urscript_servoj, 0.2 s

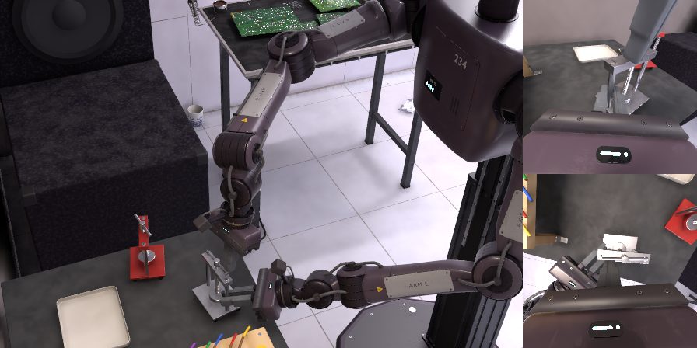R joints 76 6 -91 54 -71 -15 -65, 595 -6 138, 16 6 -99, 35 -94 0, 0. L joints 15 17 -48 69 7 0 -154, 608 14 60, 82 -47 -31, -50 -87 0, 10. Torso joints 826. Camera 930 967 1269, -29 -70 -65, -93 37 2
servoj([1.3226, 0.1027, -1.5822, 0.9444, -1.2343, -0.2534, -1.1321]) # right
rq_move(255) # right
servoj([0.2627, 0.2932, -0.8357, 1.2110, 0.1298, -0.0039, -2.6832]) # left
rq_move(233) # left
set_torso([0.826])

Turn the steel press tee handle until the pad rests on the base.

servoj([1.3414, -0.0064, -1.6032, 0.7161, -1.2091, -0.1848, -1.2378]) # right
servoj([0.2637, 0.2908, -0.8359, 1.2090, 0.1294, -0.0037, -2.6819]) # left
rq_move(255) # left
